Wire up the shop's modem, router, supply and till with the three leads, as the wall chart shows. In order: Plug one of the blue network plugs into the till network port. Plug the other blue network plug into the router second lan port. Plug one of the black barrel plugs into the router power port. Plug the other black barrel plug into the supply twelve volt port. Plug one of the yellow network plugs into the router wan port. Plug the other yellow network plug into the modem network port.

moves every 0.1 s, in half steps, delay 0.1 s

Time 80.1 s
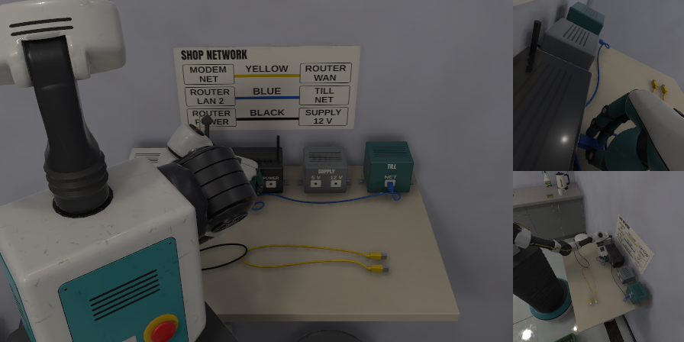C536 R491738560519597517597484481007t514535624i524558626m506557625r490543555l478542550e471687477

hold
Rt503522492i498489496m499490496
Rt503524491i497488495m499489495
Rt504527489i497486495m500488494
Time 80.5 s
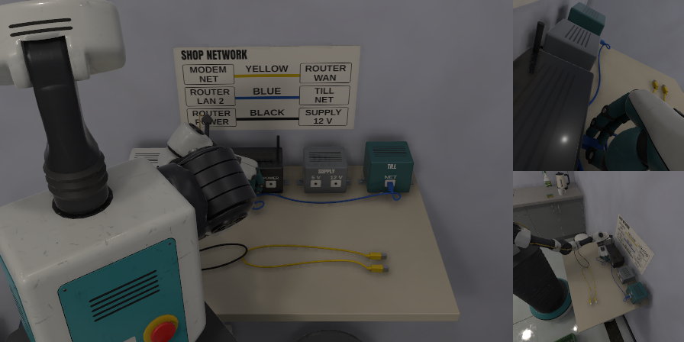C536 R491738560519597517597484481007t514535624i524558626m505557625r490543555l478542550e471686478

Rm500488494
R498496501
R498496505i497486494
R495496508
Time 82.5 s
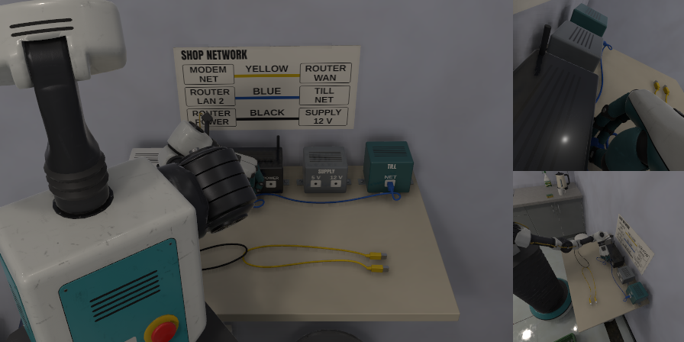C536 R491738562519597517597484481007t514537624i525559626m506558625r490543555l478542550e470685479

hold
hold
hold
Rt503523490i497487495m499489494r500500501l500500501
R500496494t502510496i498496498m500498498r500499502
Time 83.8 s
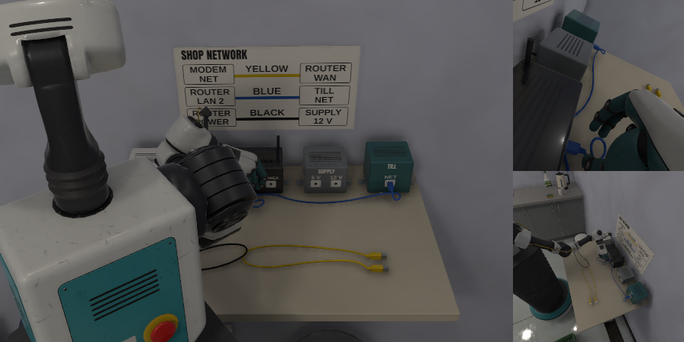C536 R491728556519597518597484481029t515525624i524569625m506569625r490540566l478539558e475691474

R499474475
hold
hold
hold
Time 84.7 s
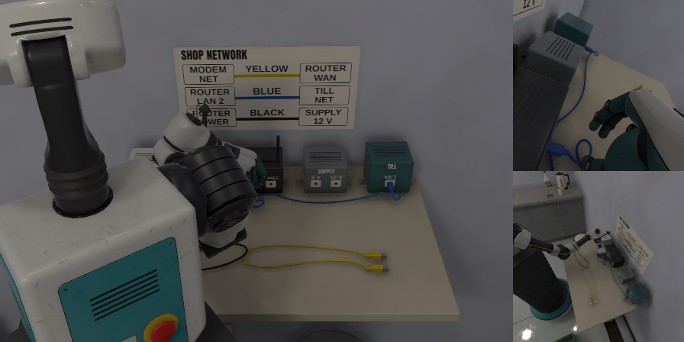C536 R491726554519597517597484481034t515520626i523576627m505562621r490540566l479539559e476692472

Rt500473497i492525496m502489462
Rm501497474
Rt500493498
hold
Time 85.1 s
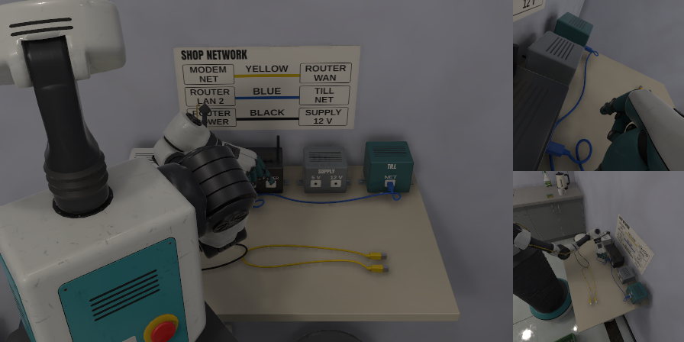C536 R491727554519597517597484481070t515490624i515605624m506544577r490540566l479539559e476692472

hold
B502503499
B507511495
B514522489
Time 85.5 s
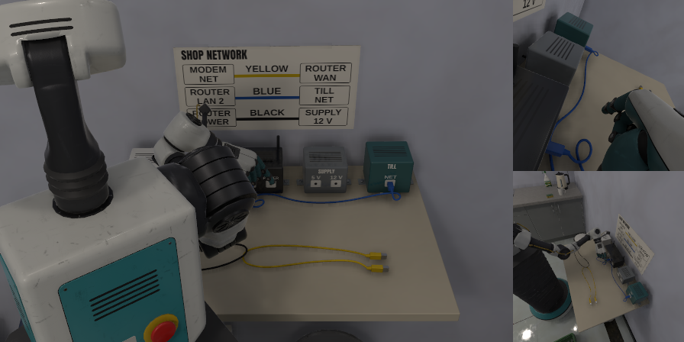C536 R491727554519597517597484481072t515488623i515605624m506544575r490540566l479539559e474692472

B522533483
B528543478
B533550474
B536554473
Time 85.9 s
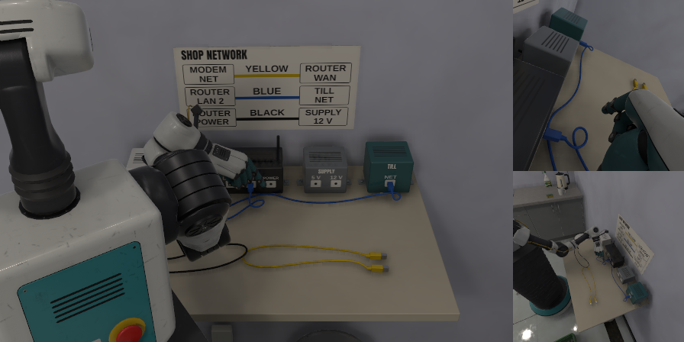C536 R480726550520597516596484475072t515488623i515605624m506544575r490540566l479539559e459693470

B537555472
B535553473
B531548475
B526540479
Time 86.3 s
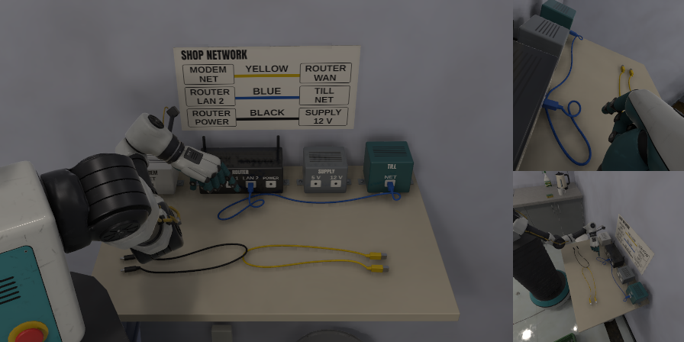C536 R467726548521597515594484469072t515488623i515605624m506544575r490540566l479539559e440692469

B521531484
B513520490
hold
hold
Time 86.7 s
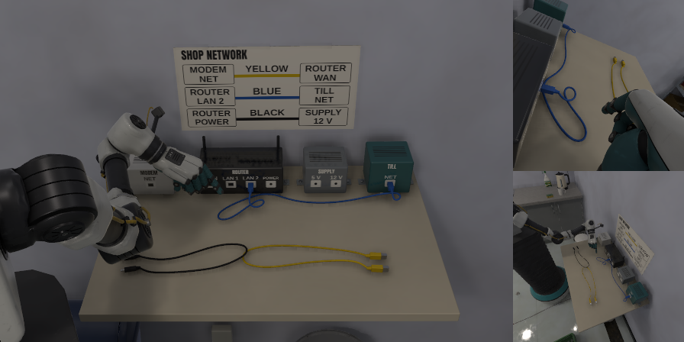C536 R459726547522597514592484465072t515488623i515605624m506544575r490540566l479539559e432692469

hold
hold
hold
hold
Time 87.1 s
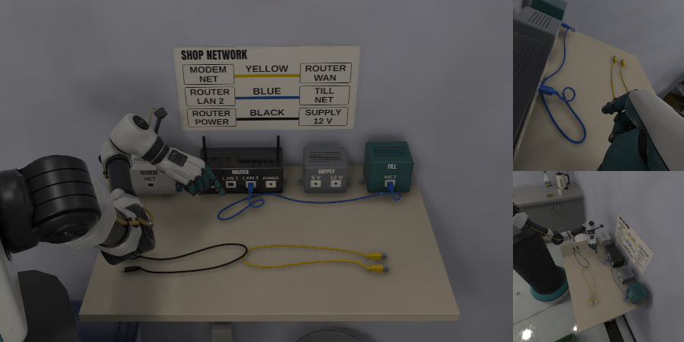C536 R461727546522597514592484465072t515488623i515605624m506544575r490540566l479539559e432692469

hold
hold
hold
hold
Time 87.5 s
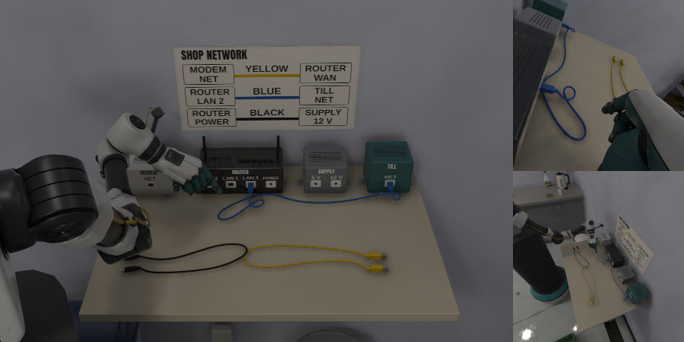C536 R460726547522597514592484465072t515488623i515605624m506544575r490540566l479539559e432692469

Rt500501500i500499500
R496498495502494499500t500511501i500488501
R493500492503486501500t500515501i500488501
R489502487503476503500t500513499i500489499
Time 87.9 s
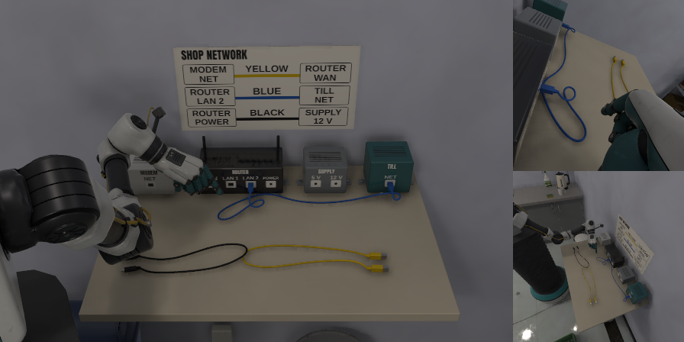C536 R460727546522597515593484467060t515495624i515597626m506544575r490540566l479539559e432694467

R487502484506468504500t500511492i500489488
R482504477507460506500t501513484i501487482
R479504469507452508500t501510485i501489485
R475504463507444508500t501511490i501490493
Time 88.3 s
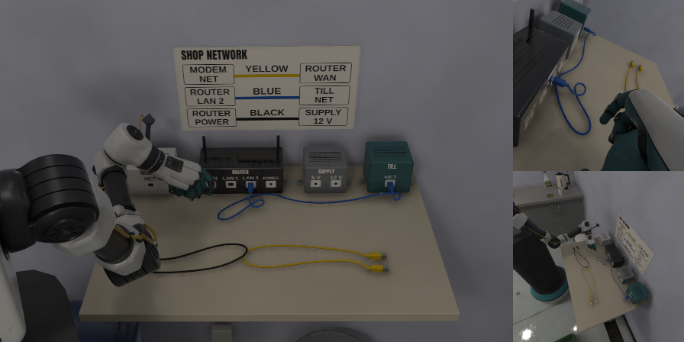C536 R457728543513597523599489490033t516513613i516579611m506544575r490540566l479539559e439701455

R472502457507440508500t501511496i501489499
R469502454506438510500t501509498i502488500
R467502453504436511500t501509499i501489500
R467502453504436511500i501495500
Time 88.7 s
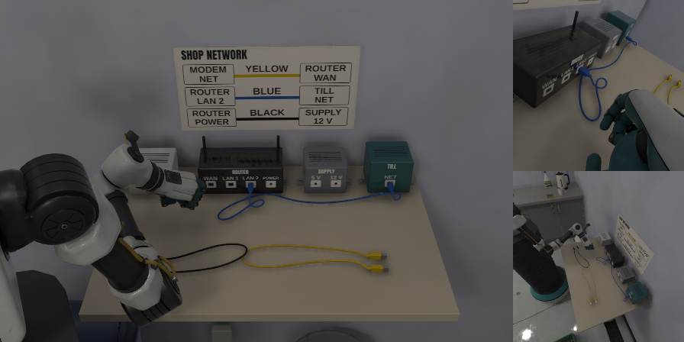C536 R450729534494595529593495536013t517526606i518564608m506544575r490540566l479539559e452705436

R464502452506436509500t500504500i500497500
R462502453504436509500t500501500
R460502453504438509500t500500499i501493498m500500498r500500498l500500499
R460504451502436510500t500503500i500499500m500500499r500500499l500500501
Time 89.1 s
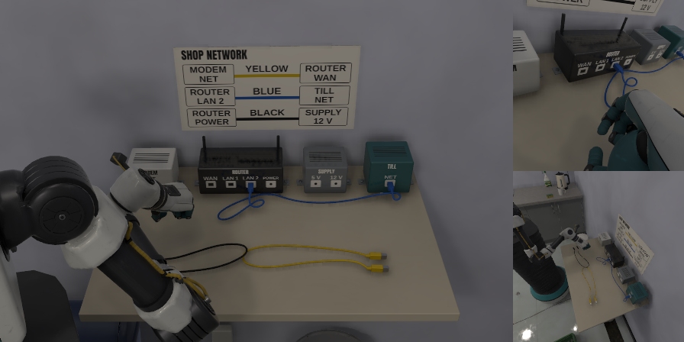C536 R442730524476594525568498573007t517530606i518560607m506544574r490540566l479539559e471699422

R459508450501436508500t500502499i500498499l500499500
R460510451501436508500t501507498i501495498m500500498r500500498l500500498
R461516451499438509500t501500500i500500499m500500501r500500501l501500500
R467520453499442509500t500500501i500503501l500500501
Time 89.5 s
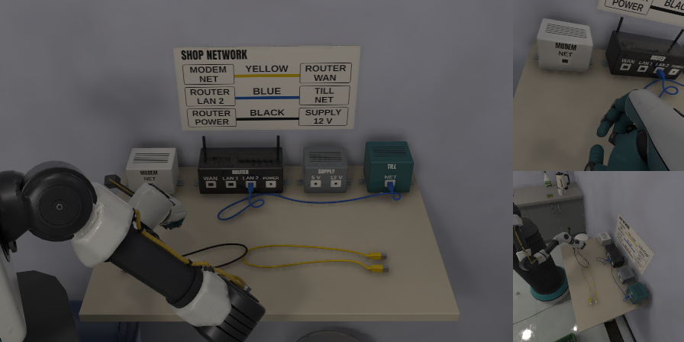C536 R434732514464592513535500594000t518535605i519556606m506543572r490540564l479539558e489684417

R474526454499448509500
R483526462502456510500i499502501
R489526466501464508500
R492520475500474506500
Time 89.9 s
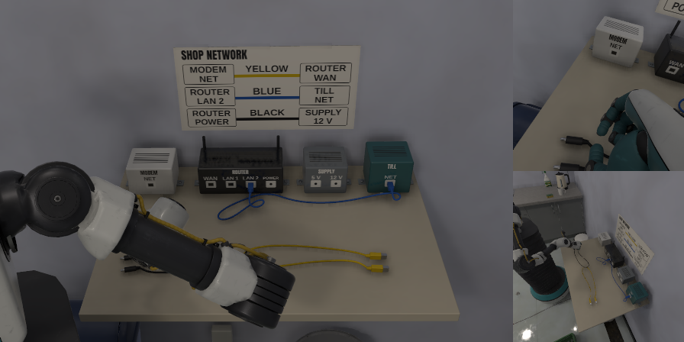C536 R429737504456590500500501600004t518533606i518560607m506544574r490540566l478539560e497674417

R495514483501484504500
R497506493501492504500
hold
R498500501
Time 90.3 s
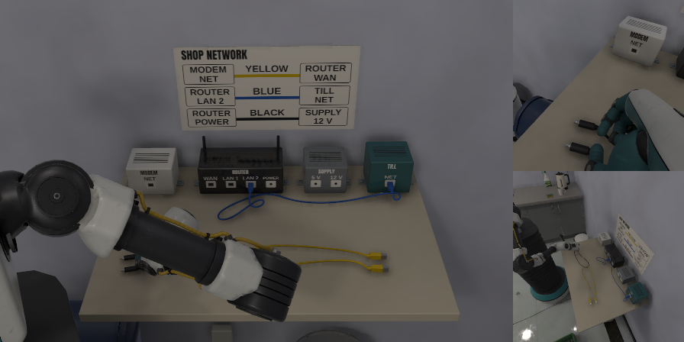C536 R428739501453588496490500599004t518533606i518560607m506544574r490540566l478539560e498672416

hold
hold
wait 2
R495500504
hold
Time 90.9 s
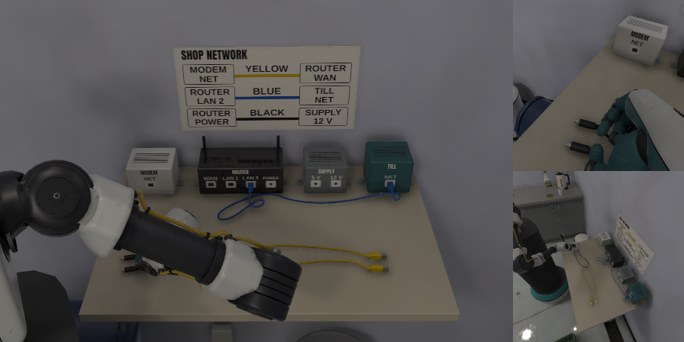C536 R429740501453588495490500599004t518533606i518560607m506544574r490540566l478539560e498673416

hold
hold
R494510500499494498500
R491522499499490498500
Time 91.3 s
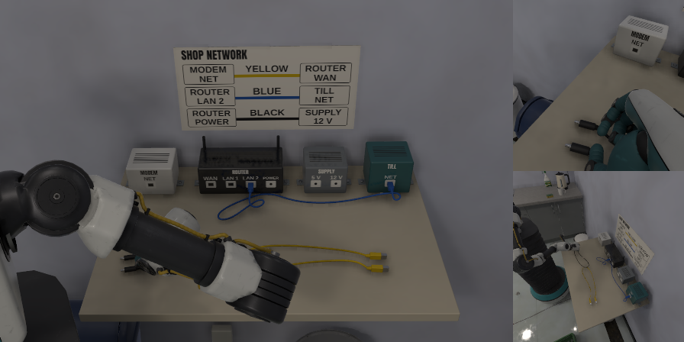C536 R428740501453588495490500599004t518533606i518560607m506544574r490540566l478539560e497674416

R489526500500488500500
R491524499500490500500
R493514498
R496504500
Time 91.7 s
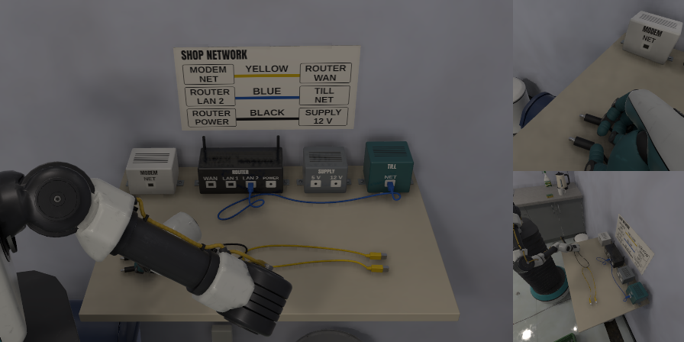C536 R427745501454588492482500598004t518533606i518560607m506544574r490540566l478539560e493680414

hold
hold
R497502499499498498500
R497512499
R499516496500498500500
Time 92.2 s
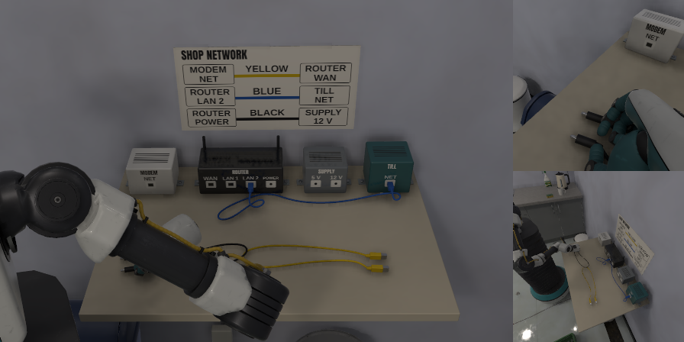C536 R427746501455589491481500598004t518533606i518560607m506544574r490540566l478539560e492681414

R498514494
R498508494
R498506494
R500504494
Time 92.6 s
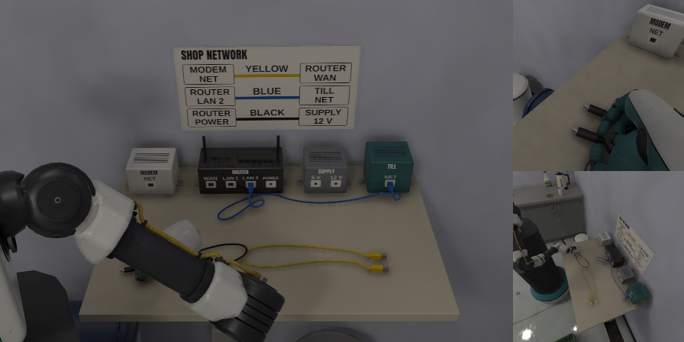C536 R427749500454588491481500598003t518534606i518560607m506544574r490540566l478539560e491682412

hold
Rt500499501i500500501
hold
Rt499499501
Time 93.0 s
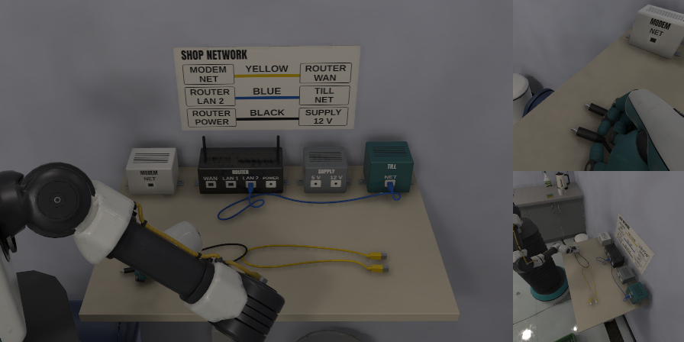C536 R427749499454588491480499598003t518534606i518560607m506544574r490540566l478539560e491682412

Rt499502501i500497501
Rt499504501i500495501
R499502498
Rt500503500i501495500
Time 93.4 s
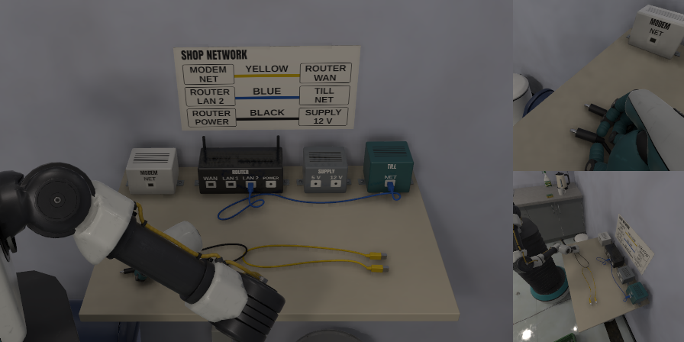C536 R427749499454588491480499598000t518536606i518557608m506543574r490540566l478539560e491682412

Rt500499499i500498499
Rt500502498i501496498m500500498r500500498l501500499
Rt500505497i501494496m500500497r500500497l501500497
Ri501494497m500500497r500500497
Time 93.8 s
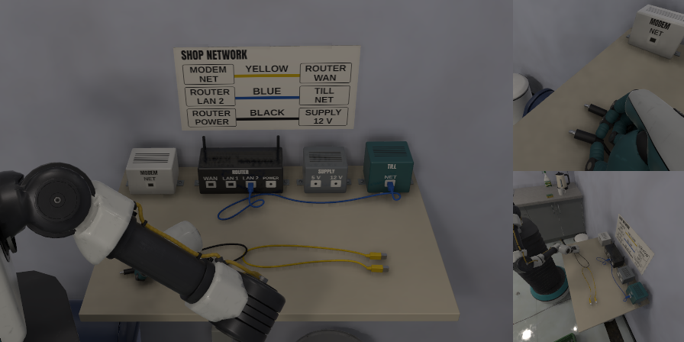C536 R427749499454588491481500598000t518536606i519556608m506544573r490540565l479539558e491682412

R499500498t500508496i501492496m500500497r500500497l501500497
R497494499t501512493i502488493m500500497r500500497
R497488499t501514492i503487492m500500497r500500497l500500498
R498480501t501511494i501489494m500500497r500500497l500500498
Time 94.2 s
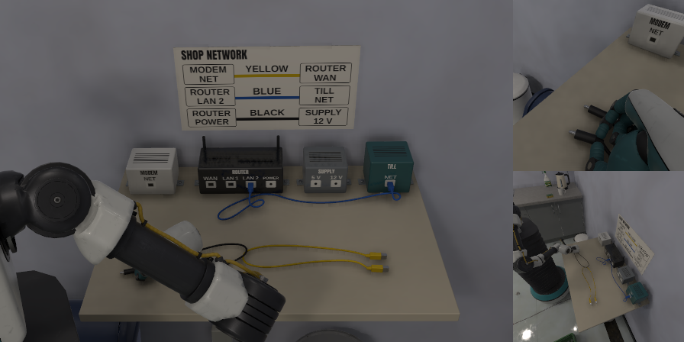C536 R427749499454588491481500598000t518537606i521554607m507544569r490540561l479539556e492681413

R498474501t501507497i499494497m500500497l500500498
R496468500t501506498i499495498m500500497r500501497l500501498
R496468500m500500497l500501498
R496480501i501494497
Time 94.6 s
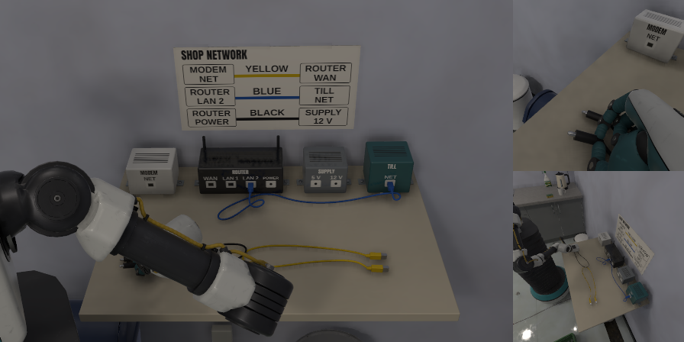C536 R427743499454588491481500598000t516537606i519554608m507544565r490541558l479540553e496675415

R498492501t502507497m500501498r499501499l500501499
hold
hold
R495484510499500498500r500501499l500501499
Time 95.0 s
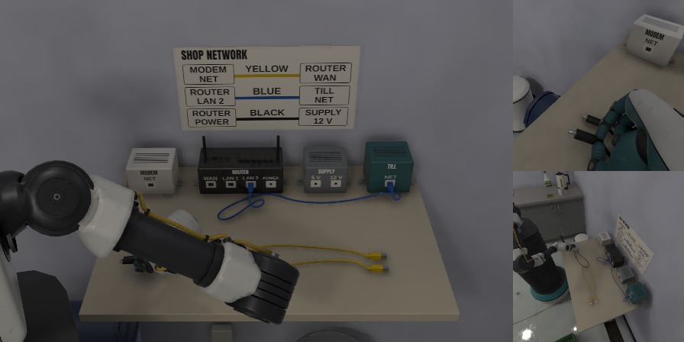C536 R427742499454588491481500598000t516537606i519554608m507545563r490542557l478541552e497674416

R494468524497502497500
R495454543495506493500
R505456556494512491500
R524480557496518491500
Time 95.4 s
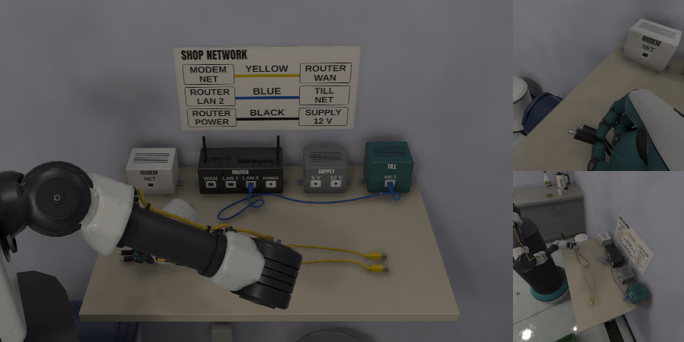C536 R427736505457590490483503599000t516537606i519554608m507545563r490542556l478542551e499669425

R540510547496522491500
R538526530498520494500t502508496i501493496r500501500
R525526516499514498500
R513516506t502507497i501494497
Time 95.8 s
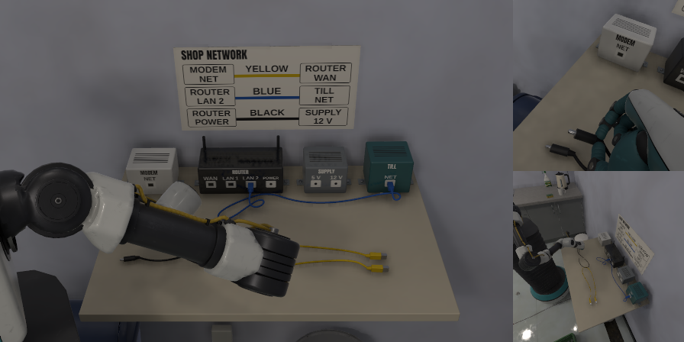C536 R434738513460591494497506600000t516537606i519554608m507545563r490543556l478542551e497673425

hold
hold
hold
B502499504
B509496516
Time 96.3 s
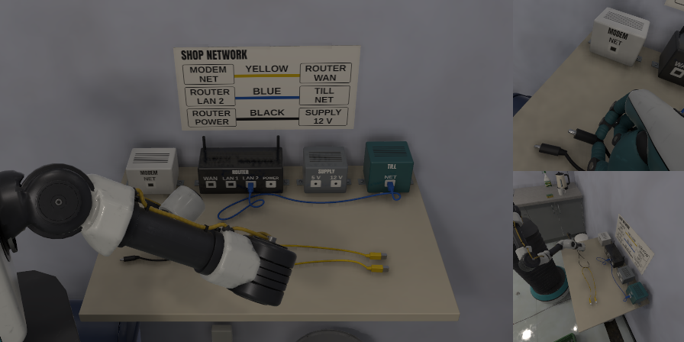C536 R435739514460591494499506600000t516537606i519554608m507545563r490543556l478542551e496674426

B516493529
R497502508 B519491534
B513493524
hold
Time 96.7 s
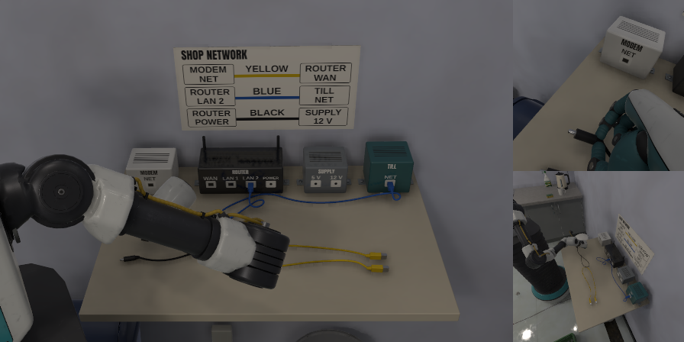C536 R426740526460591490490506599000t516537606i519554608m507545563r490543556l478542551e493674441

hold
hold
hold
hold
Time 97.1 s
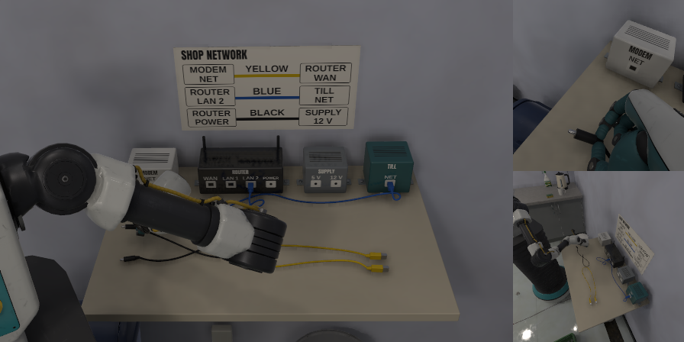C536 R425739524460591491490505599000t516537606i519554608m507545563r490543556l478542551e494674441

hold
hold
hold
hold
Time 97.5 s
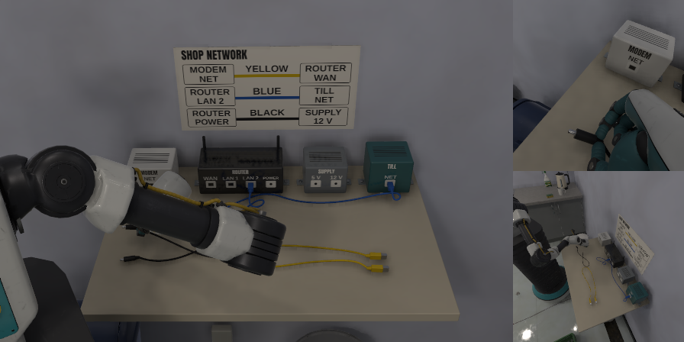C536 R425740525460591491490506599000t516537606i519554608m507545563r490543556l478542551e494674441

hold
R504494505499506498500
R511490513501514497500
R523486521500526496500
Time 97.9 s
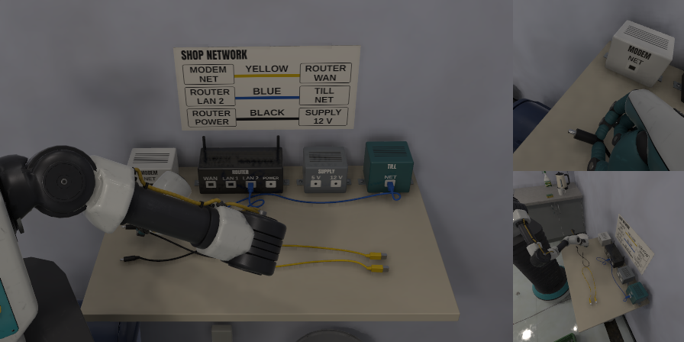C536 R426739525460591492493506600000t516537606i519554608m507545563r490543556l478542551e494673442

R531484524500534494500
R541480529502542493500
R552480533503550492500t502508496i501493496
R565482535506558493500t503509495i502491495
